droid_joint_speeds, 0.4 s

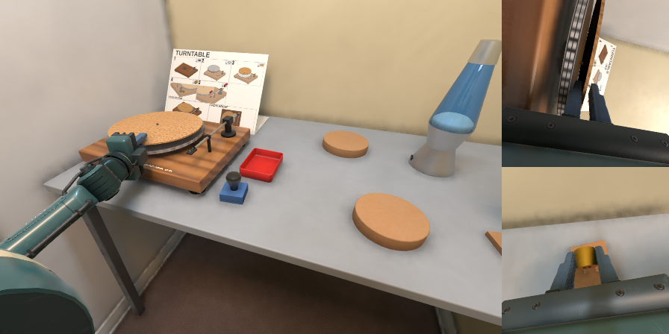R joints 88 32 -88 54 44 -94 -85, 650 -420 80, 19 -68 -71, -96 -27 -1, 31. L joints -12 54 18 106 -7 -30 -29, 519 568 104, 92 40 -4, 4 2 100, 13. Torso joints 245. Base. Head 26 34. Camera 109 38 412, 75 36 -55, 43 -90 0

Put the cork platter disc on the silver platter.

[0.00, 0.00, 0.00, 0.00, 0.00, 0.00, 0.00, 1.00, -0.50, -0.13, 0.40, 0.45, 0.03, -0.12, -0.03, 0.88, 0.000, 0.000, 0.000, 0.000, 0.00, 0.00]
